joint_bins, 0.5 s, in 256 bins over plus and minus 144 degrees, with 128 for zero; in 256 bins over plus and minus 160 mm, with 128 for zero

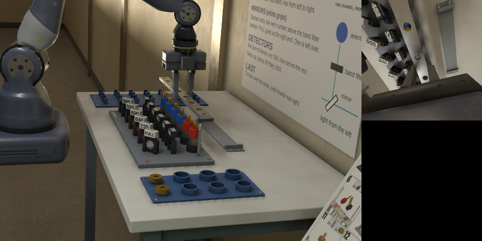R joints 11 27 91 0 61 79, 474 -82 120, 1 0 -100, 100 0 1, 28. Torso joints 484. Base. Camera 37 -1519 505, 28 91 -29, 96 -27 6

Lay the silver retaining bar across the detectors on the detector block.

128 128 130 128 127 128 1 128 128 128 128
